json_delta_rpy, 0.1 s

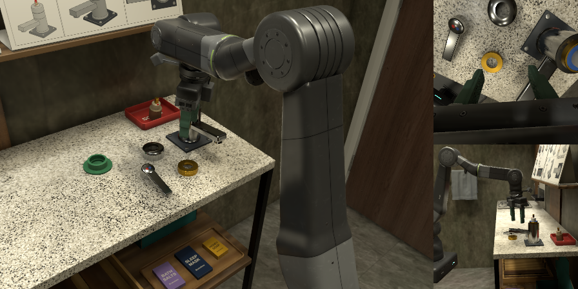R 588 18 930, 3 4 -100, 78 -63 0, 64. Base. Camera -210 382 1471, 72 -40 -56, -44 -90 8

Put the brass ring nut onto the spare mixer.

{"arm": {"position": {"x": -7.9, "y": 2.8, "z": -10.1}, "rotation": {"roll": -0.7, "pitch": 0.2, "yaw": 8.5}}}
